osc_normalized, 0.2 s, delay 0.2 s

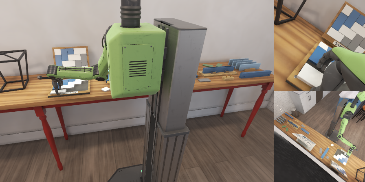R 474 -554 34, 7 -5 -100, 5 -100 5, 55, tips 15 11 124, 24 81 125, 7 81 125, -10 43 56. Base. Camera 157 548 628, -20 -84 -51, -97 22 2

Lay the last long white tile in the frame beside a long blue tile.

[0.002, -0.020, 0.005, -0.029, -0.063, 0.041, -0.17, 0.000, 0.000, 0.000, 0.000, 0.000, 0.000, 0.000, 0.006, 0.000, 0.000, -0.007, 0.022, 0.000, 0.000, 0.000]
